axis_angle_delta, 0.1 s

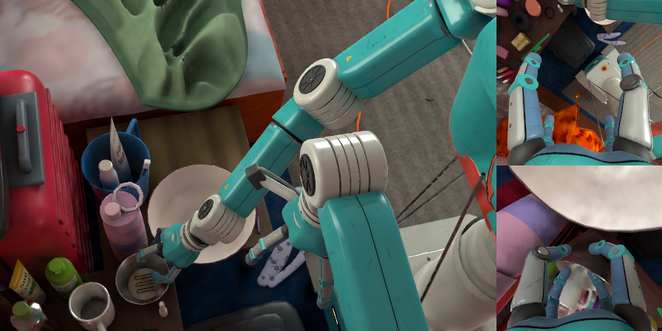R 616 -183 364, 60 -4 -80, 3 100 -2, 39, tips 0 -25 123, 27 0 123, 0 27 123, -27 0 123. L 419 -12 790, 0 0 -100, 0 -100 0, 126, tips 0 73 123, 73 0 123, 0 -73 123, -73 0 123. Camera 604 212 1489, -17 -45 -88, -97 23 7

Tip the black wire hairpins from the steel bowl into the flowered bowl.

right position: -0.1 -0.1 0.0; gripper: 3.0; thumb: 0.0 0.5 0.0; index: -0.5 0.0 0.0; middle: 0.0 -0.5 0.0; ring: 0.5 0.0 0.0
left position: 0.0 0.0 0.0
